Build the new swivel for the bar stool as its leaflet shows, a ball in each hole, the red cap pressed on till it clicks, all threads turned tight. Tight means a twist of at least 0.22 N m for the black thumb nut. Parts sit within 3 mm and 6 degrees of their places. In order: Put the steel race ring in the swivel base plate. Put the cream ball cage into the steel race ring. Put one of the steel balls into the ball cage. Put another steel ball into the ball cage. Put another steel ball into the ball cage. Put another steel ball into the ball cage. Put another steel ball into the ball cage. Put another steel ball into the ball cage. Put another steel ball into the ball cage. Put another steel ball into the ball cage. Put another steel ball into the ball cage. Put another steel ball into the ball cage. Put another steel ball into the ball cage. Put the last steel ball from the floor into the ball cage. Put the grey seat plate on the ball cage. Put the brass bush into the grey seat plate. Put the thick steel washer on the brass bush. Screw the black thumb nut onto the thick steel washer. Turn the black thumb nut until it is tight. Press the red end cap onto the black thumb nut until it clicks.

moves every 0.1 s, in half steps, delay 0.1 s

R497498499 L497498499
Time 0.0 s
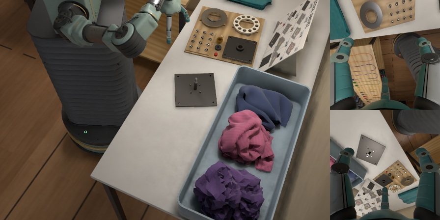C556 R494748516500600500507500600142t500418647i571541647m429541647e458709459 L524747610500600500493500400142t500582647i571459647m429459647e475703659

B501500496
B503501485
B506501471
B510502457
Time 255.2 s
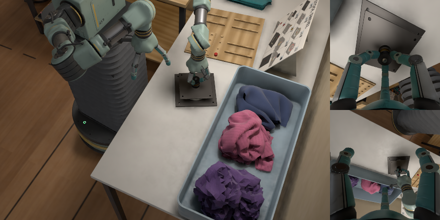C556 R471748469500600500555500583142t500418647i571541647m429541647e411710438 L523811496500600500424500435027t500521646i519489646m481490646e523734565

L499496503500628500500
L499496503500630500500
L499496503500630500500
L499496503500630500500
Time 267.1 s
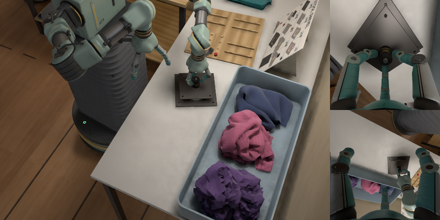C556 R471748469500600500555500583142t500418647i571541647m429541647e411710438 L523811496500600500600500493038t500527647i523486647m476487647e524743567

L499496503500372500500e498528494
L499498503500370500500
L499498503500370500500
L499496503500370500500
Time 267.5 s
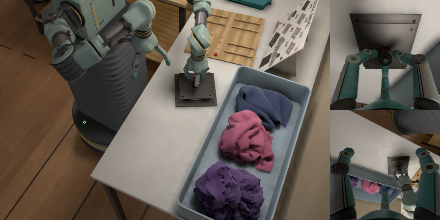C556 R471748469500600500556500583142t500418647i571541647m429541647e411710438 L523811496500600500576500566038t500527647i523486647m476487647e524748567

L498496501500372500500
L498498501500372500500
L497498502500382500500
L498498504500402500500
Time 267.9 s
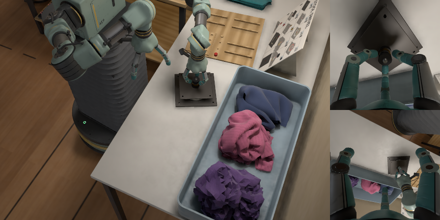C556 R471748469500600500555500583142t500418647i571541647m429541647e411710438 L523811496500600500509500600038t500527647i523486647m476487647e524752567

L499498503500434500500
L499498503500466500500
hold
hold
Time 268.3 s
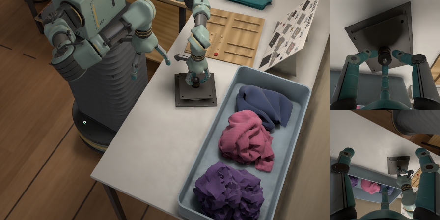C556 R471748469500600500555500583142t500418647i571541647m429541647e411710438 L523811496500600500479500598038t500527647i523486647m476487647e524753567

hold
L499498503500522500500t500495500i496503500m505502500
L499498503500546500500t500494500i495503500m506503500
L499498503500582500500t500494500i495503500
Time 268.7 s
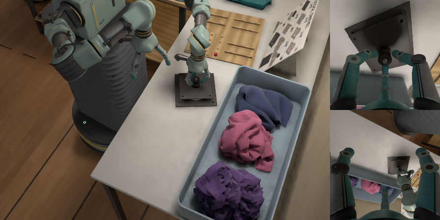C556 R471748469500600500555500583142t500418647i571541647m429541647e411710438 L523811496500600500490500600032t500524647i521488647m479488647e524753567

L498496504500606500500t500494499i495503499m506503499
L498498504500622500500t500498499i499501499m503501498
L497498502500626500500t500496498i495504497m508502496
L497498502500628500500t500493497i491507495m513505494
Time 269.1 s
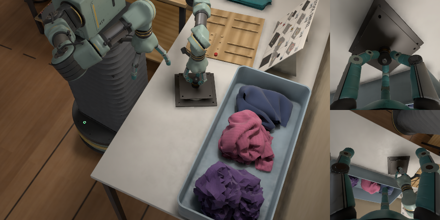C556 R471748469500600500555500583142t500418647i571541647m429541647e411710438 L523811497500600500555500583029t500522647i519488647m479490647e524748567

L497496502500630500500t500490496i488508494m516506493
L497496502500630500500m515505494
L498496504500630500500i489507495
L498496504500630500500
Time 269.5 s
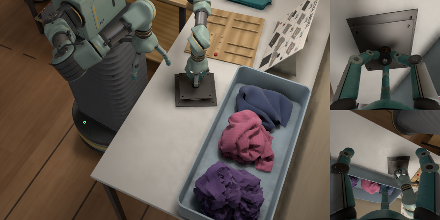C556 R471748469500600500555500583142t500418647i571541647m429541647e411710438 L523811496500600500598499520027t500521647i518489646m480491647e524744567

L498496504500630500500m515504494
L498496504500628500500
L496496505500628500500
L496496505500628500500
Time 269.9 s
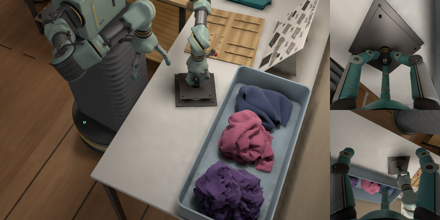C556 R471748469500600500555500583142t500418647i571541647m429541647e411710438 L523811496501600500588499453027t500522647i518489646m480491647e524741566

L498496504500630500500
L498496504501630502500i489507495m514503495
L498496504501630502500
L498496504500628500500
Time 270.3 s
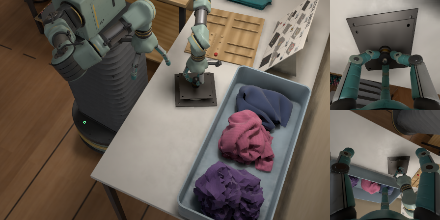C556 R471748469500600500556500583142t500418647i571541647m429541647e411710438 L523811496500600500520500402027t500522647i519490646m481491647e523738566

L498496504500628500500
L499496506500628500500t500492497i490506496m512502496
L498496504500630500500t500491496i488506495m513503495
L499496506500630500500
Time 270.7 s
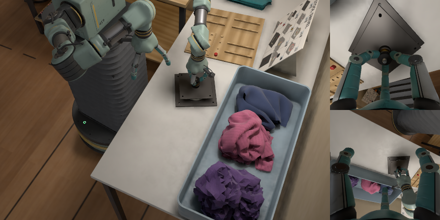C556 R471748469500600500555500583142t500418647i571541647m429541647e411710438 L523811496500600500445500416027t500522647i520490647m481490647e523735565

L498496504500630500500i487506494
L499496503500628500500
L499496503500628500500
L499496503500628500500
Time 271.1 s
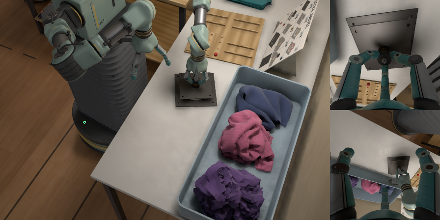C556 R471748469500600500555500583142t500418647i571541647m429541647e411710438 L523812496500600500402500479027t500521646i519489647m481490647e522733565

L499496503500630500500
L499496503500630500500t500494498i491505496m510503496
L499496503500626500500i490505496
L499496503500608500500t500493497i489506495m512504495
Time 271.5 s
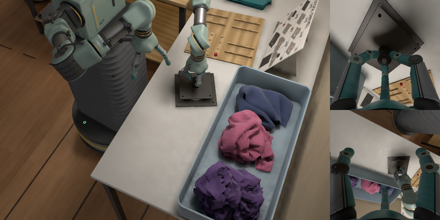C556 R471748469500600500555500583142t500418647i571541647m429541647e411710438 L523812496500600500416500554027t500521646i519489647m481490647e522732564

L498496504500584500500t500492496i487507494m513504494
L497496502500550500500t500494498i490505496m510502496
hold
Lm511503496
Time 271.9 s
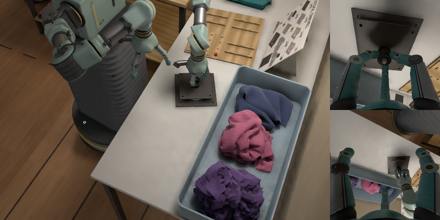C556 R471748469500600500555500583142t500418647i571541647m429541647e411710438 L523812497500600500442500582027t500521646i519488647m480489647e522731564

hold
hold
L499496503500478500500t500497499i495503498m506501498
L499496503500454500500t500500499i499500500m501500500
L499496503500420500500t500501500i501499500m499499500
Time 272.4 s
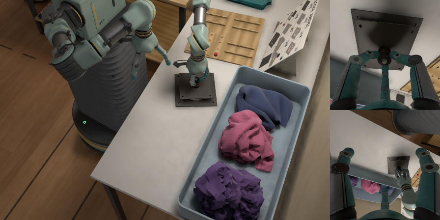C556 R471748469500600500555500583142t500418647i571541647m429541647e411710438 L523812497500600500437500578028t500521647i519489647m481489647e522731564

L498496501498394501500t500503500i502498500m497499500e503516501
L499498503498378501500t500504500i503497500m496499500
L499498503500372500500t500504500i504497500m496498500
L498498504500370500500i503499500m498498500
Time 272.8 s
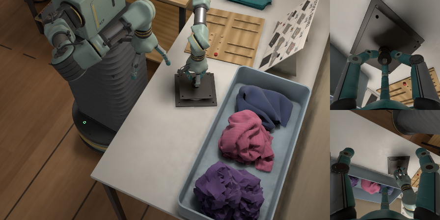C556 R471748469500600500556500583142t500418647i571541647m429541647e411710438 L523811496500600500403500526035t500525647i522487647m477488648e522733565

L498498504500370500500i501500499m499499499
L498498504500372500500
L499498503500372500500
L499498503500372500500
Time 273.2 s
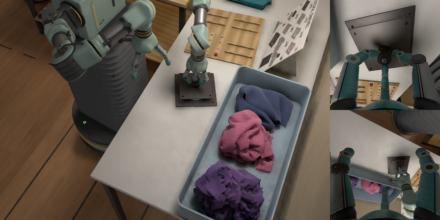C556 R471748469500600500556500583142t500418647i571541647m429541647e411710438 L523811496500600500413500450038t500527647i524486646m476487647e523734565

L501498504499370498500e503522498
L499498503499370498500
L498498504500370500500
L499496503500372500500
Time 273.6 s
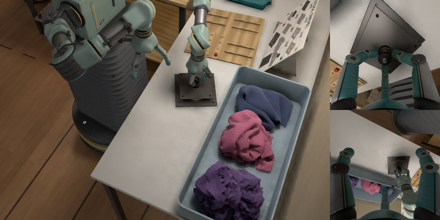C556 R471748469500600500555500583142t500418647i571541647m429541647e411710438 L523811496500600500474500403038t500527647i523486646m476486647e523737566

L499498503500372500500
L499498503500372500500
L497498502500372500500
L498496504500370500500
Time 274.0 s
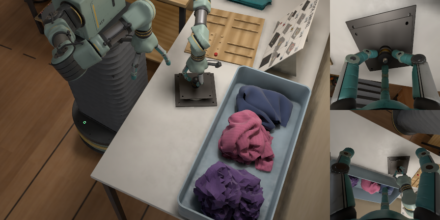C556 R471748469500600500555500583142t500418647i571541647m429541647e411710438 L523812497500600500550500413038t500527647i523486646m476486647e524739566

L497496502499370498500
L499498503500370500500
L498498501500372500500
L499498503500372500500
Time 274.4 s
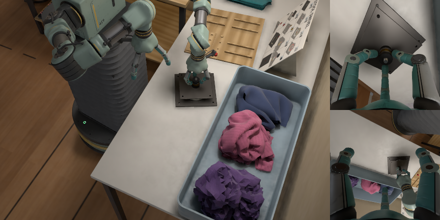C556 R471748469500600500555500583142t500418647i571541647m429541647e411710438 L523811496500600500597500474038t500527647i523486646m476486647e524742566

L499498503500372500500
L498498504500372500500
L499496503500372500500e498532497
L499498503500372500500
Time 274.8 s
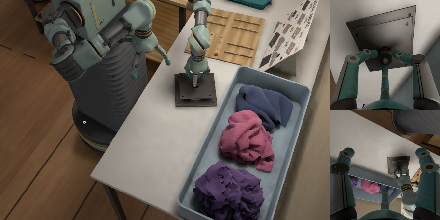C556 R471748469500600500556500583142t500418647i571541647m429541647e411710438 L523811496500600500587500549038t500527647i523486646m476486647e524746567

L499498503500370500500
L499500503500370500500
L499498503500374500500
L499496503499394498500
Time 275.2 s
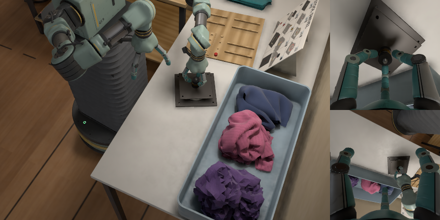C556 R471748469500600500555500583142t500418647i571541647m429541647e411710438 L523812496500600500527500596038t500527647i523486646m476486647e524751567

L498498504499418498500
L498498504500450500500
hold
hold
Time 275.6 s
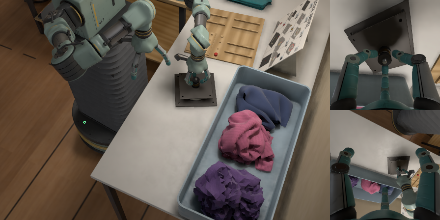C556 R471748469500600500555500583142t500418647i571541647m429541647e411710438 L523811497500600500480500598038t500527647i523486646m476486647e524753567

hold
hold
hold
L498496501499522498500t500495500i497502500m504502500
L498496501499546498500
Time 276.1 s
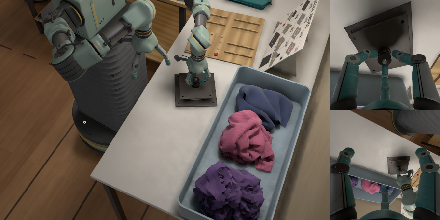C556 R471748469500600500555500583142t500418647i571541647m429541647e411710438 L523812496500600500482500598037t500526647i523486646m476487647e524753567

L499496503500580500500t500494500i497502500m505502500
L499496503500604500500i496502500m505502500
L499498503500620500500t500500499m501500500
L497498502500624500500t500499499i501500500m502500499
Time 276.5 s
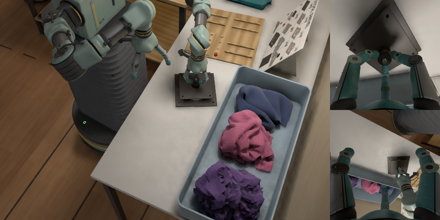C556 R471748469500600500555500583142t500418647i571541647m429541647e411710438 L523811496500600500537500593030t500522647i520487647m479489647e524749567

L498498504500626500500t500490496i492507496m512506495
L499496503500626500500t500482493i482512490m521512489
L499496503500626500500t500479490i479512487m524513486
L498496501500626500500t500483492i483509490m521512488
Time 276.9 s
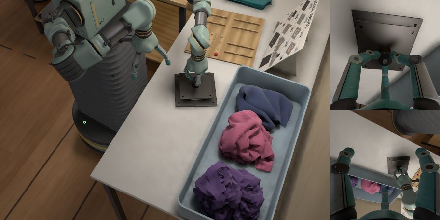C556 R471748469500600500555500583142t500418647i571541647m429541647e411710438 L523812497500600500591500541026t500520646i518490645m480489647e524745567

L497496502500628500500t500485493i484508492m519512490
L496496501500628500500
L496496501500626500500t500482492i482509490m521514488
L496496501500626500500t500480490i479511488m524515485
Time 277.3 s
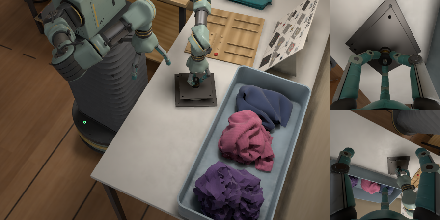C556 R471748469500600500555500583142t500418647i571541647m429541647e411710438 L523812497500600500594500466026t500520646i518490645m480489646e524741567

L495496503500626500500t500478489i477512486m526516483
L495496503500628500500
L495496503500626500500
L495496503501626502500
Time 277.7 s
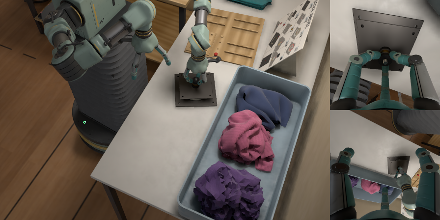C556 R471748469500600500556500583142t500418647i571541647m429541647e411710438 L523812496500600500544499410025t500520646i517491645m480490646e524738566

L495496503501626502500
L493496505500622500500
L493496505500602500500
L495496506500578500500
